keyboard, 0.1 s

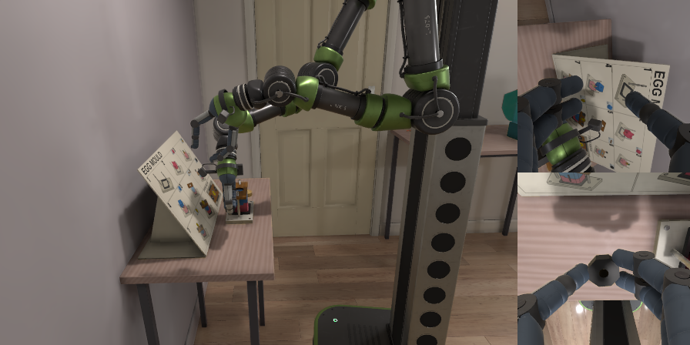R -106 458 952, 0 100 0, -7 0 100, 20, tips 0 -21 145, 12 16 147, -12 17 146. L -139 238 821, -55 83 5, -82 -55 16, 39, tips 0 29 146, 12 -27 147, -12 -27 147. Camera 1362, -1 35 94, 100 4 0

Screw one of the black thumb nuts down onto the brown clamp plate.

R> r2 w3 q6 x14
